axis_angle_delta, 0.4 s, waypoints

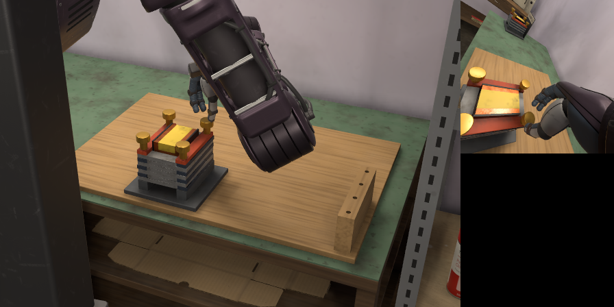R 431 -124 153, 0 -1 -100, 73 68 -1, 31, tips 12 17 105, 21 61 105, 5 61 106, -8 34 56, -18 33 50. Base. Camera -607 -414 700, 84 19 -51, 23 -97 1

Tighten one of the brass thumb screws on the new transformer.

position: 0.1 0.0 0.0; rotation: 0.02 0.00 1.00 40.5; gripper: 3.1; thumb: 0.1 0.0 -0.1; index: -0.1 0.0 0.0; middle: 0.0 0.0 0.0; ring: 0.0 0.0 0.0; little: 0.1 0.0 0.0
base: 0.0 0.0 0.0
